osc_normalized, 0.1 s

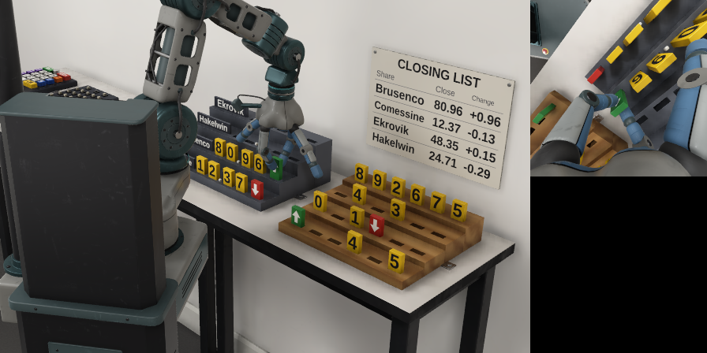R 483 -185 53, 3 4 -100, 82 -57 0, 8, tips 0 -14 158, 124 0 138, 0 12 159, -124 0 138. Base. Camera -1149 -449 764, 90 16 -41, 18 -98 1

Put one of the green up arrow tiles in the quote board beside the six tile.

[0.000, -0.001, -0.023, 0.000, 0.000, 0.000, 1.00, 0.000, 0.000, 0.000, 0.000, 0.000, 0.000, 0.000, 0.000, 0.000, 0.000, 0.000, 0.000, 0.000, 0.000, 0.000]
